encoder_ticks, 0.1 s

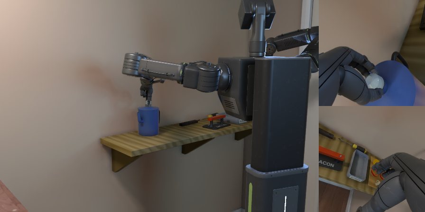R joints -12 125 17 120 93 -47 49, 480 -300 293, 0 0 -100, 100 0 0, 81, tips 13 -10 103, 18 89 104, 3 90 105, -11 90 102, -24 88 86. L joints 104 53 -112 90 81 -44 26, 621 265 175, 4 1 -100, -96 28 -4, 21, tips 12 -22 104, 19 -55 105, 4 -57 104, -9 -36 47, -18 -35 43. Torso joints 745. Base. Camera -1156 837 490, 93 -33 -18, -34 -94 0
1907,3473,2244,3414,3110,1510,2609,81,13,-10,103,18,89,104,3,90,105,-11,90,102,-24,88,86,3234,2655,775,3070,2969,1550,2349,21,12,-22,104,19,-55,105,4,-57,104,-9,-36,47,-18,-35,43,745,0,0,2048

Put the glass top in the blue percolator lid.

1901,3477,2248,3408,3114,1512,2607,81,13,-10,103,18,89,104,3,90,105,-11,90,102,-24,88,86,3220,2650,770,3064,2965,1560,2352,7,15,-48,95,18,-44,101,4,-45,101,-9,-36,47,-18,-35,43,744,0,0,2048
